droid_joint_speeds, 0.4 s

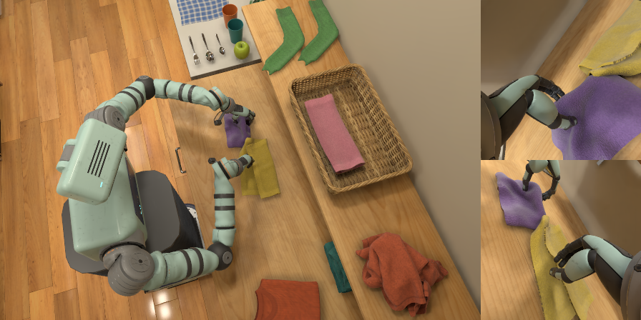R joints 53 12 -54 95 46 -95 76, 473 81 851, 3 1 -100, 90 43 3, 11, tips 13 28 104, 18 52 105, 3 51 105. L joints 29 53 -26 104 61 -72 47, 530 282 846, 4 -1 -100, -98 21 -4, 45, tips 13 -11 104, 18 -68 105, 3 -68 105. Torso joints 248. Base. Camera 358 -400 2130, 8 37 -93, 96 -29 -4

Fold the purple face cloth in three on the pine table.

[0.02, 0.00, 0.00, 0.02, 0.03, -0.03, 0.02, 0.83, 0.000, -0.007, 0.000, 0.000, 0.004, 0.000, 0.000, 0.005, 0.000, 0.01, 0.01, 0.00, 0.02, 0.02, -0.03, 0.02, 0.44, 0.000, 0.000, 0.000, 0.000, 0.000, 0.000, 0.000, 0.000, 0.000, 0.001, 0.000, 0.000, 0.000]
